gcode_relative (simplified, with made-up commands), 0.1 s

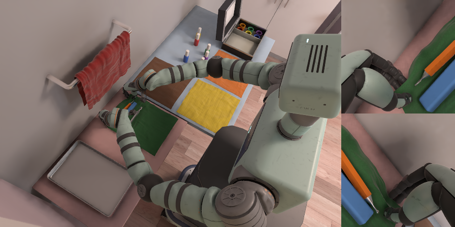R 621 -101 13, 4 0 -100, 99 13 4, 15, tips 11 23 104, 18 50 105, 4 51 105. L 624 70 13, 3 0 -100, -99 15 -3, 14, tips 11 -25 104, 18 -52 105, 4 -50 105. Base. Camera 219 419 969, 16 -49 -86, -87 -48 11

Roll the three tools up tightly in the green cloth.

T1 G91 G1 X-1.0 Y0.5 Z0.0 A0.0 B0.0 C0.0 S6.6
T1 M100 (thumb) -0.5 1.2 -0.2
T1 M100 (index) 0.0 -1.4 0.1
T1 M100 (middle) 0.0 -1.2 0.0
T2 G91 G1 X-0.7 Y0.0 Z0.0 A0.2 B-0.5 C0.0 S5.6
T2 M100 (thumb) 0.0 -0.9 -0.1
T2 M100 (index) 0.0 2.2 0.0
T2 M100 (middle) 0.0 1.1 0.0
